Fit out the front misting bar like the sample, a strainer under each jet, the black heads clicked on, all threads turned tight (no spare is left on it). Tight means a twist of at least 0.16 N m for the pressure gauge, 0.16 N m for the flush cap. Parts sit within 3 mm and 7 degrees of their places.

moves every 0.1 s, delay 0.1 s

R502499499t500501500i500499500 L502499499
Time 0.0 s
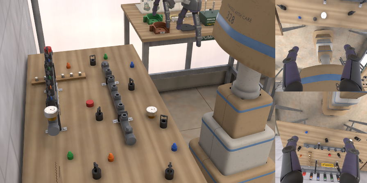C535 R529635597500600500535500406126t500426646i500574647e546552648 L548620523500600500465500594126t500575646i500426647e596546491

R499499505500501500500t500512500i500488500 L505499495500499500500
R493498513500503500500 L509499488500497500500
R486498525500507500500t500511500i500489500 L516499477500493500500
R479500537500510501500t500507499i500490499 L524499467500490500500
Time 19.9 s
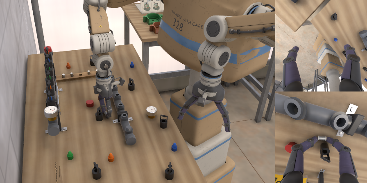C535 R471705520500600500544500410023t500482647i500522647e464606565 L555662453500600500408500540126t500575646i500426647e596569428

Rt500511495i500483493
Rt500511496
Ri500484495
R501498502
R501490501
R501481501
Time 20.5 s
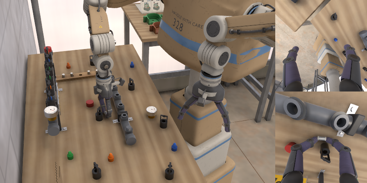C535 R471705520500600500544500410021t500483646i500520646e464605565 L555662453500600500408500540126t500575646i500426647e596569428

R501474501e499481502
R499470503
R492470509500502500500
R483476517500504499500
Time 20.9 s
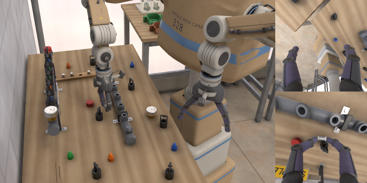C535 R471694521499600500544500410021t500483646i500520646e462597568 L555662453500600500408500540126t500575646i500426647e596569428

R470485528500507499500
R461495537500508500500
R456498542500509500500
R456500541500509500500e490498534
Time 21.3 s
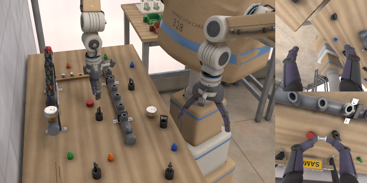C535 R457689533500600499534499406021t500483646i500520646e455594584 L554662453500600500408500540126t500575646i500426647e596569428

R461506537501509500500
R470513529500507500500
R482517518500504501500
R492516508
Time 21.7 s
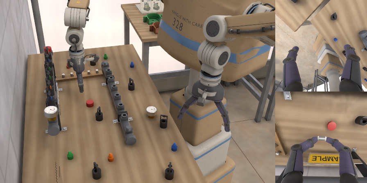C535 R441693548501600500523499403021t500483646i500520646e453597594 L554662453500600500408500540126t500575646i500426647e596569428

R500509502
hold
R502499500
hold
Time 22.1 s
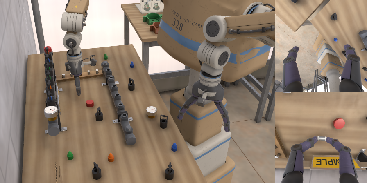C535 R440697548500600500522500403021t500483646i500520646e453598593 L554662453500600500408500540126t500575646i500426647e596569428

R501500500
R501505500
R501510500500501500500
R501513500
